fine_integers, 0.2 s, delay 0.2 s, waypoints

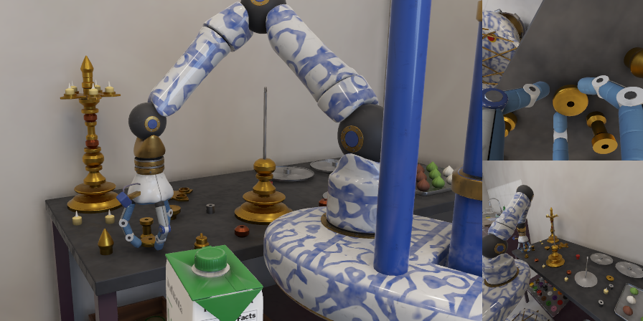R 436 199 28, 0 0 -100, 97 -25 0, 41, tips 0 -26 144, 28 13 145, -27 12 145. Base. Camera -339 850 443, 62 -75 -24, -77 -64 0
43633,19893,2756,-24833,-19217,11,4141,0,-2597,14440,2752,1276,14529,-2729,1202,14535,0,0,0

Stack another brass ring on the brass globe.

44378,19128,6358,-24819,-19210,34,2692,0,-2573,14432,1909,1048,14286,-1845,1051,14294,-8,0,-1
